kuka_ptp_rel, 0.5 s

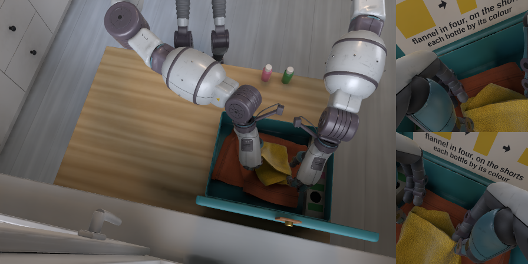R joints 106 5 -81 62 53 -69 75, 909 193 868, -12 27 -96, 97 -16 -17, 0, tips 20 49 154, 31 63 155, 8 58 153. L joints 119 40 -108 60 103 -45 13, 955 312 856, -17 -16 -97, -98 14 15, 28, tips 22 -34 153, 30 -82 155, 6 -83 155. Torso joints 410. Camera 1217 38 1873, -37 -4 -93, 0 100 -4

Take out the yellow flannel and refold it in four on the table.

R: PTP_REL {A1 -0.02, A2 -0.08, A3 0.00, A4 -0.12, A5 0.00, A6 0.03, A7 -0.02}
L: PTP_REL {A1 -0.75, A2 -0.02, A3 -3.04, A4 1.88, A5 -3.95, A6 5.70, A7 5.95}
